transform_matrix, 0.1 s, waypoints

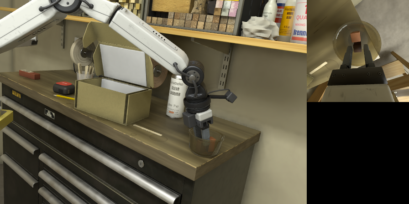R 731 -52 43, 31 11 -94, 35 -94 0, 28. Camera 511 -751 321, 10 96 -26, 99 -7 12
matrix: 0.883 0.352 0.309 0.731 0.333 -0.936 0.114 -0.052 0.330 0.002 -0.944 0.043; gripper: 0.028

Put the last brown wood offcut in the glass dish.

matrix: 0.880 0.353 0.318 0.725 0.331 -0.936 0.124 -0.054 0.341 -0.004 -0.940 0.084
